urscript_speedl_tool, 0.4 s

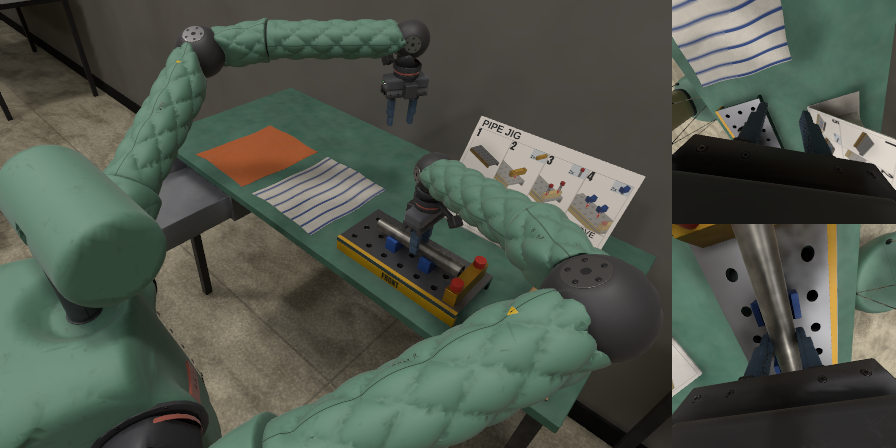R 230 717 781, 0 100 0, -69 0 -72, 33. L 191 535 1074, 0 100 0, 96 0 27, 46. Base. Camera 1665, 2 64 76, 100 -4 0

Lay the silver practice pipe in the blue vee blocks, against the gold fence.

speedl(in_tool([0.005, 0.002, 0.000, 0.00, 0.00, 0.00]), a=5) # right
rq_move(255) # right
speedl(in_tool([0.000, 0.000, 0.000, 0.00, 0.00, 0.00]), a=5) # left
rq_move(149) # left
set_base([0.000, 0.000, 0.000])
